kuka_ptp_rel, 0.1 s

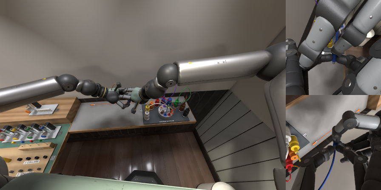R joints 106 21 -103 119 -49 -19 106, 503 99 1079, 40 49 -77, 6 83 56, 1, tips 0 -7 144, 23 80 144, 0 12 147, -23 62 150. L joints 86 68 -94 120 -35 14 157, 509 120 1057, 22 -76 -61, -97 -23 -6, 4, tips 0 13 130, 23 -87 141, 0 -9 131, -23 -78 145. Torso joints 784. Base. Camera 135 8 1511, 69 6 -72, 8 -100 0

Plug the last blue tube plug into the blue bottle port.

R: GRIP(0.0)
R: SET_thumb({thumb_x 0.0, thumb_y 2.0, thumb_z -1.2})
R: SET_index({index_x 0.0, index_y -1.7, index_z 0.4})
R: SET_middle({middle_x 0.0, middle_y -2.9, middle_z -2.5})
R: SET_ring({ring_x 0.0, ring_y -1.7, ring_z 0.8})
L: GRIP(0.0)
